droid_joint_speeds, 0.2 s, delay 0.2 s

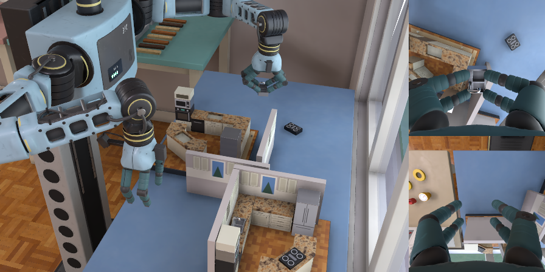R joints 78 96 -67 133 99 -98 -53, 327 -347 227, 0 0 -100, -2 100 0, 50, tips 19 -33 131, 19 33 131, -19 33 131, -19 -33 131. L joints 83 45 -78 97 -92 101 71, 480 193 188, -7 2 -100, 94 32 -5, 19, tips 19 17 108, 19 -17 108, -19 -17 109, -19 18 108. Torso joints 703. Base. Camera 662 -1007 894, -23 77 -59, 96 29 0

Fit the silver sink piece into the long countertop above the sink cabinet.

[0.00, 0.00, 0.00, 0.00, 0.00, 0.00, 0.00, 0.54, 0.000, 0.000, 0.000, 0.000, 0.000, 0.000, 0.000, 0.000, 0.000, 0.000, 0.000, 0.000, -0.05, 0.09, -0.11, 0.51, -0.16, 0.02, -1.30, 0.97, 0.000, 0.000, 0.000, 0.000, 0.000, 0.000, 0.000, 0.000, 0.000, 0.000, 0.000, 0.000, 0.000, 0.000, 0.000, 0.00]
